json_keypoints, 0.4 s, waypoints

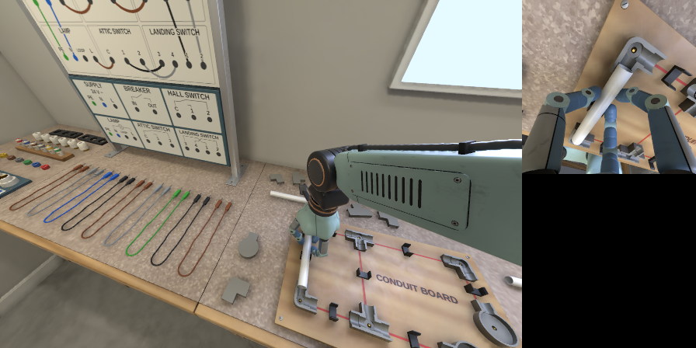R 340 133 40, -2 -1 -100, -14 -99 1, 20, tips 0 -21 147, 13 11 145, -14 11 145. Base. Camera 87 224 483, 75 12 -65, 16 -99 0
{"arm": {"points": [342.0, 133.9, 159.8, 342.7, 153.0, 39.6, 336.8, 112.9, 40.0], "thumb": [0.0, -20.6, 146.6], "index": [13.2, 10.5, 145.2], "middle": [-13.6, 10.6, 144.8]}, "base": [0.0, 0.0, 0.000]}

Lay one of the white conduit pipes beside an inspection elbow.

{"arm": {"points": [342.0, 133.6, 150.5, 341.8, 145.2, 30.4, 338.2, 120.3, 30.6], "thumb": [0.0, -12.7, 143.8], "index": [8.2, 4.6, 142.4], "middle": [-9.1, 5.6, 142.2]}, "base": [-0.4, 0.0, 0.000]}
